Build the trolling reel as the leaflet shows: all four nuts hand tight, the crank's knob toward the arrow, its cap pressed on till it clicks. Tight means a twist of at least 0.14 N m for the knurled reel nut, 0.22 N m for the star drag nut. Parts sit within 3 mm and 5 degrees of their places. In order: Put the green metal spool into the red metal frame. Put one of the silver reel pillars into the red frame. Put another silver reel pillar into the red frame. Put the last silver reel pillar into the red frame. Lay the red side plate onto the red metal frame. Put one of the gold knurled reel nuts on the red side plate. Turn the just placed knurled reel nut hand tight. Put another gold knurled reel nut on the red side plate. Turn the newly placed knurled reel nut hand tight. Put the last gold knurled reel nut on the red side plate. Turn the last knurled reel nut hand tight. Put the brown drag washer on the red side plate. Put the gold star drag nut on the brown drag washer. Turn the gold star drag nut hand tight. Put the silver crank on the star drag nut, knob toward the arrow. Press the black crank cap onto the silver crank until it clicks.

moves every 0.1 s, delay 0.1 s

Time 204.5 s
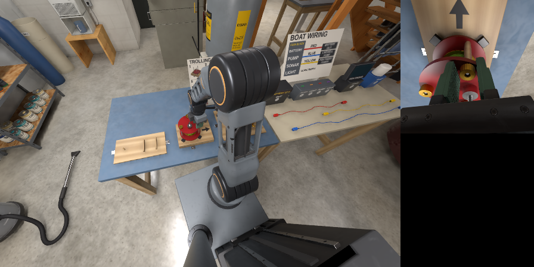C558 R494648358499600500560500420027e514538303 E478558

R500500500500444500500
R500500500500448500473
R500500500500468500500
hold
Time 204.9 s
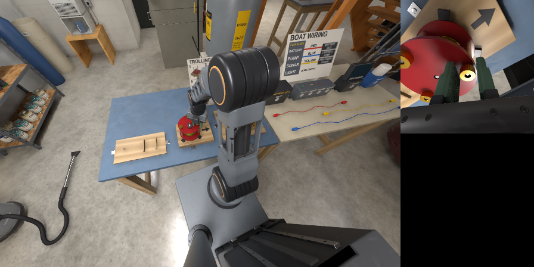C558 R494648358499600500599501484027e514538303 E478558

hold
R500500500501500500500
hold
R500500500500500500500
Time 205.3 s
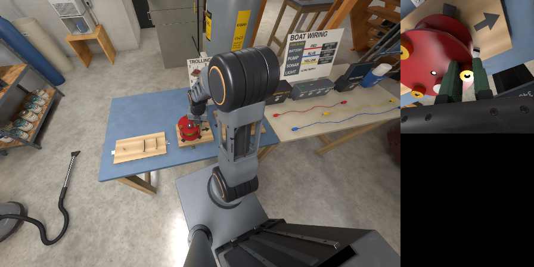C558 R494648358500600500599501488019e514538303 E478558

hold
hold
R500500500500525500500
R500500500500550500500
R499500500500558500500
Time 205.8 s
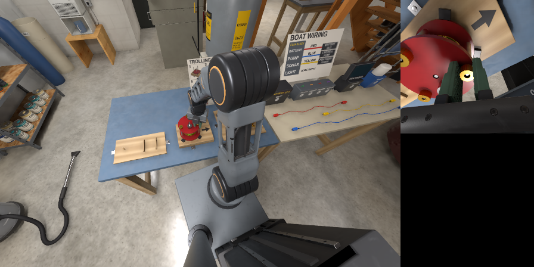C558 R494648358500600500588500453018e514538303 E478558

R499500500500559500500
R499500500500560500500
R499500500500559501500
R499500500500559501500
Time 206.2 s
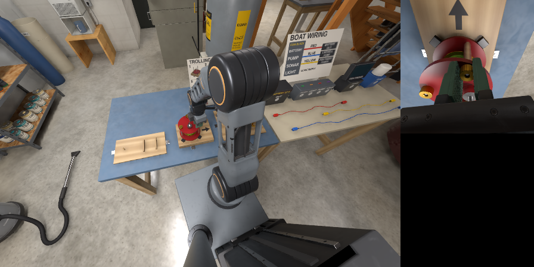C558 R494648358500600500518500402018e514538303 E478558

R499500500500559501500
R499500500500559501500
R499500500500559501500
R499500501500559501500
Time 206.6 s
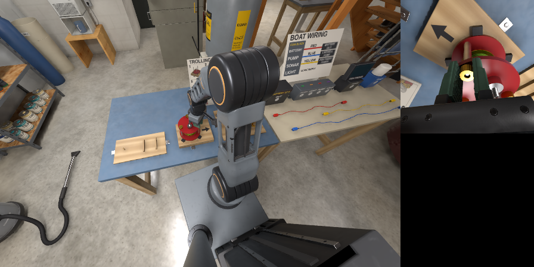C558 R494648358500600500434500424018e514538303 E478558

R499500501500559501500
R499500501500559501500
R499500501500559500500
R499500501500559500500
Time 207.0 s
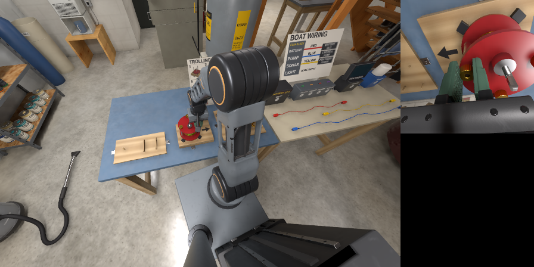C558 R494648358500600500400500504018e514538303 E478558

R499500501500559501500
R500500501500560501500
R500500501500560500500
R500500501501559500500
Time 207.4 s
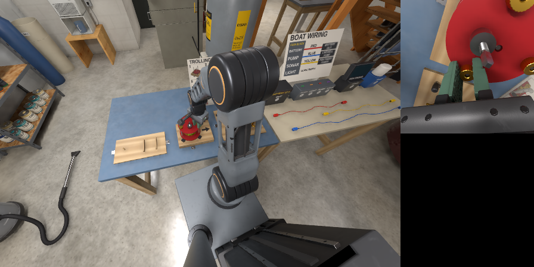C558 R494648358500600499441500581018e514538303 E478558

R500500501501559500500
R500500500500559500500
R500500500500559500500
R500500500500559500500
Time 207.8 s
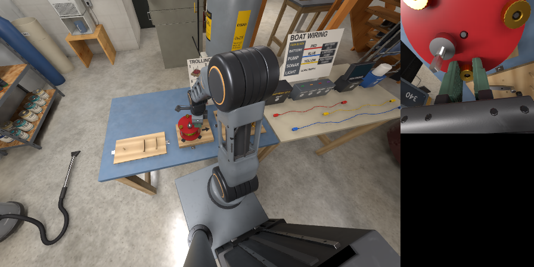C558 R494648358500600500526501596018e514538303 E478558

R500500500500555500510
R500500500500534500509
R500500500500512500500
hold
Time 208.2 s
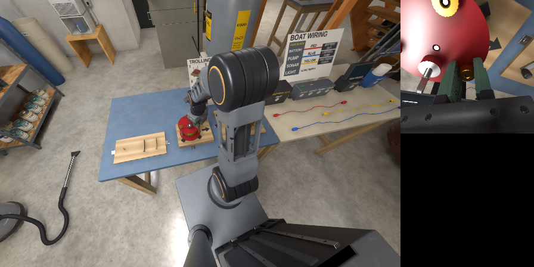C558 R494648358500600500572501570029e514538303 E478558

R500500500500496500500
R500500500501475500500
R500500500501453500500
R500500500500442500500
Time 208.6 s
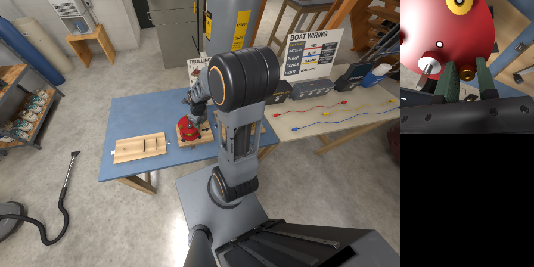C558 R494648358500600500542500591027e514538303 E478558

R500500500500441500500
R500500500500441500500
R500500500500441499500
R500500500500441499500
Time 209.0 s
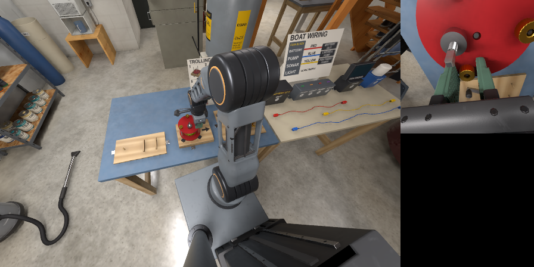C558 R494648358500600500455500589027e514538303 E478558

R500500500500441500500
R500500500500441500500
R500500500500441500500
R500500500500441500500
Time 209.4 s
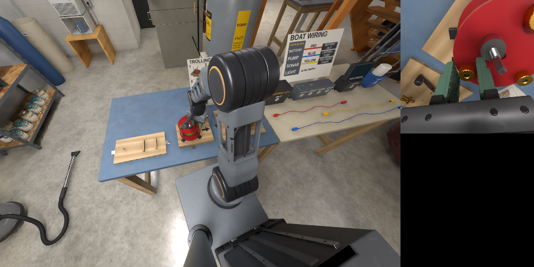C558 R494648358499600500402499520027e514538303 E478558

R500500500500441500500
R500500500500441499500
R500500500500445499473
R500500500500466500500
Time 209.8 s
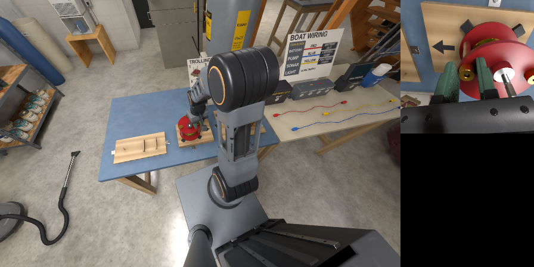C558 R494648358500600500421500438027e514538303 E478558

R500500500500488500500
hold
hold
R500500500
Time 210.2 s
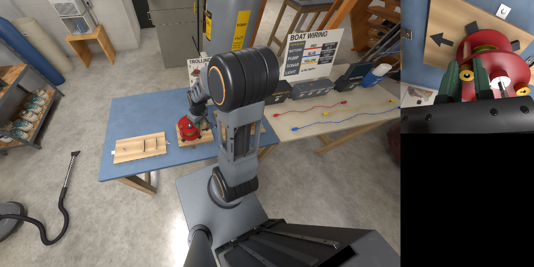C558 R494648358500600500428500430019e514538303 E478558

R500500500500504500500
R500500500500522500500
R500500500500541500500
R500500500500549500500
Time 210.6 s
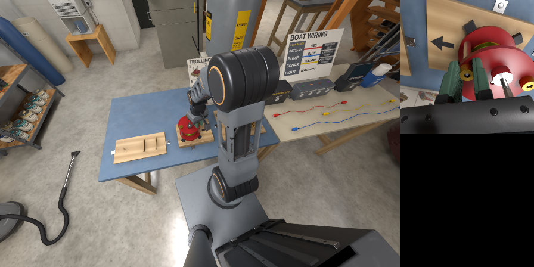C558 R494648358500600500410500456019e514538303 E478558

R500500500500551501500
R500500500500551501500
R500500500500551500500
R499500500500552500500
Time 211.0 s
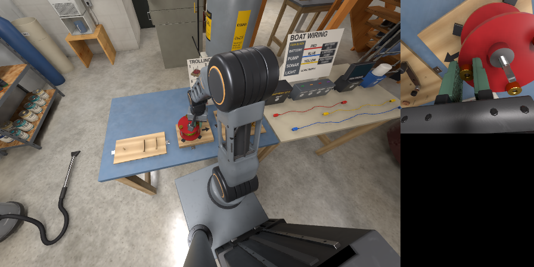C558 R494648358500600500405500531019e514538303 E478558

R499500500500552500500
R499500500500551500500
R499500500500552500500
R499500500501552500500
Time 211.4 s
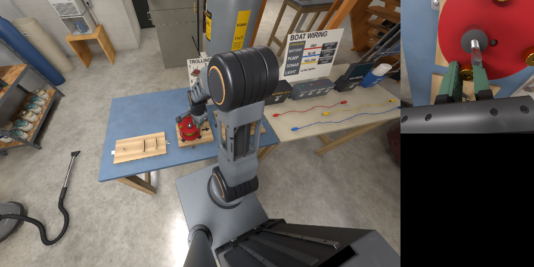C558 R494648358500600499455501589019e514538303 E478558

R499500500501551500500
R499500500501551501500
R499500500501548501500
R499500500500531500500
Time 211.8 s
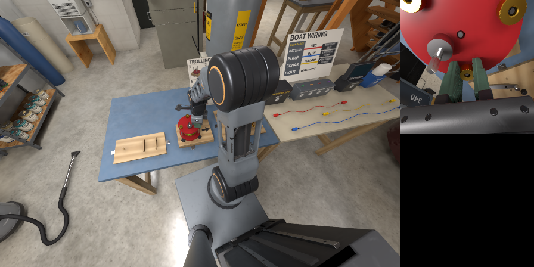C558 R494648358500600500528500596019e514538303 E478558

hold
hold
hold
R499500500500501500517
hold
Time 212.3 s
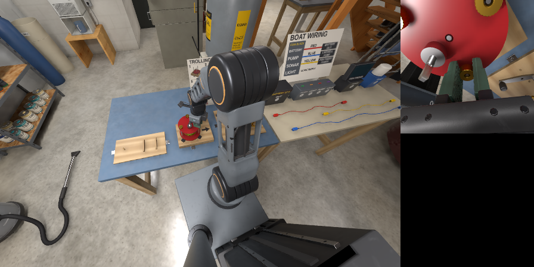C558 R494648358500600500536500593019e514538303 E478558

hold
hold
hold
hold
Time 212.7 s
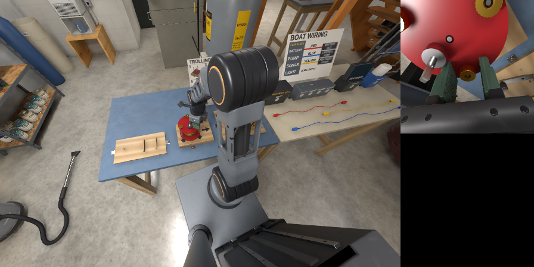C558 R494648358500600500537500593036e514538303 E478558

R500495501
R501486501
R511483506500492500500
R528487516500477500500
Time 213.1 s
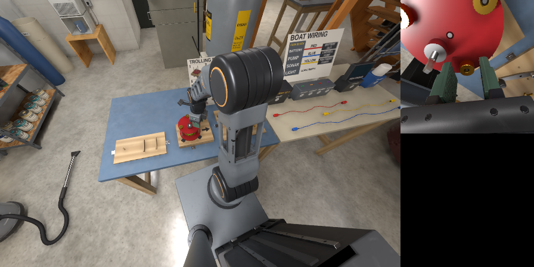C558 R496643359500600500533500595036e515537301 E478558

R543496525500464500500
R551506530500456500500
R554512531500453500500
R554517531500452499500
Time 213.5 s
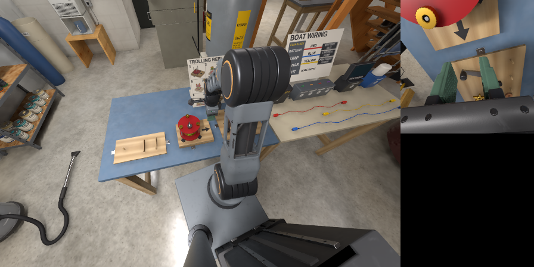C558 R516644371499600500472500596036e521539308 E478558

R554519531500452499507
R553519531500452499500
R553519531501451499500
R554519531501451500500
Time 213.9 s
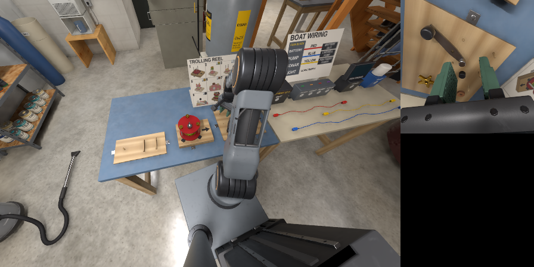C558 R540652384500600500415500553036e530547321 E478558

R554520531500452500500
R553520531500452499500
R553519531500452499500
R552519530500453499500
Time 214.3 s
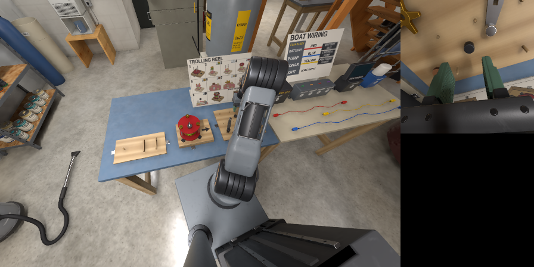C558 R563660397499600499401499483043e542561333 E478558

R544517525501460499500
R530512518501472499500
R517506510501484499500
R506503504
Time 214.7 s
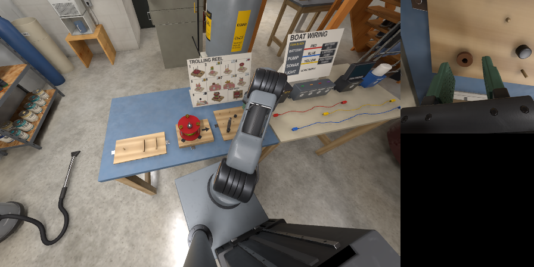C558 R578665405500600500419500442043e550572339 E478558

R501501501500499500500
hold
hold
R498504501
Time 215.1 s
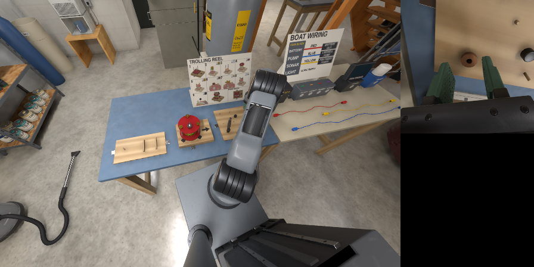C558 R578666406500600500419500441043e550572339 E478558

R497509502
R497515502
R497518502
R498516501
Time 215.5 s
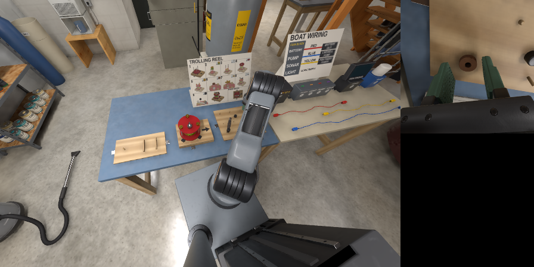C558 R577672406500600500419500441043e550576341 E478558

R499511501
R500506500
hold
hold
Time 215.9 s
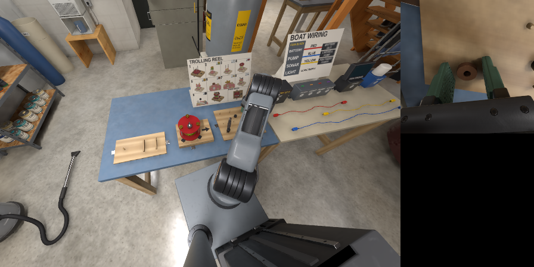C558 R577675407500600500419500441043e550577342 E478558

R500500500500500500460
R500500500500500500460
R500500500500500500460
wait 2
R500500500500500500463
hold
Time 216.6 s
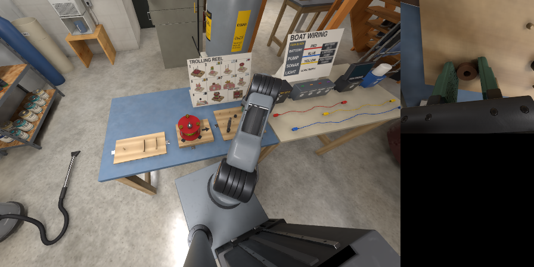C558 R577675407500600500419500441027e550577342 E478558

hold
hold
hold
R500490500
R497480498
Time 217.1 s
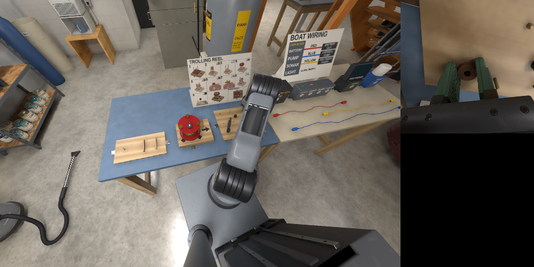C558 R576673406500600500419500441026e550576342 E478558

R483471490
R467468481
R455470475
R449475472
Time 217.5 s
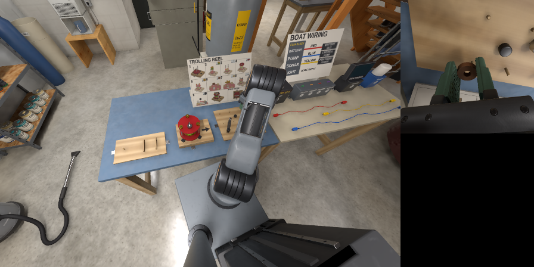C558 R567662401500600500419501441026e545566337 E478558

R448478470
R447479469
R447479470
R447479470
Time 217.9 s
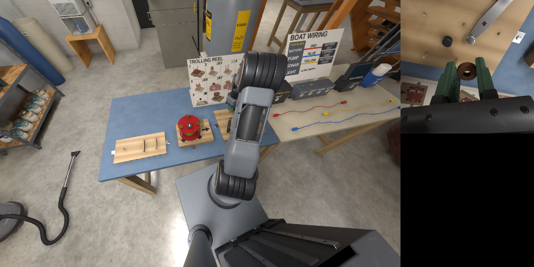C558 R541651387500600500419501441026e531548322 E478558

R447478470
R447478469
R447479470
R447479470
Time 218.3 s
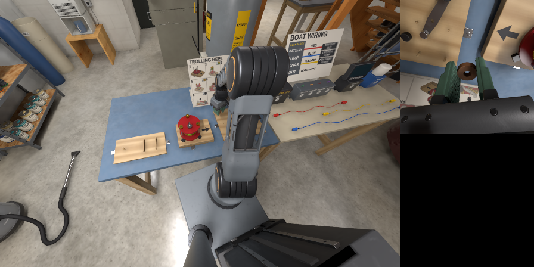C558 R518642374501600500419501441026e521539308 E478558

R447479470
R447480470
R447486470
R450494472
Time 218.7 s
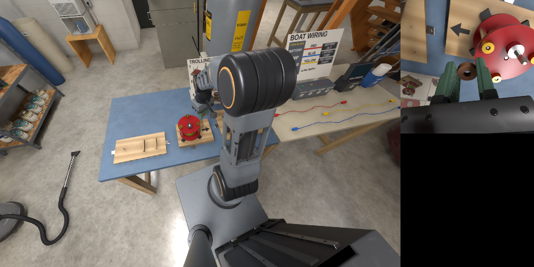C558 R494634361501600500419501441026e517536296 E478558

R462501478
R476504486
R488503493
hold
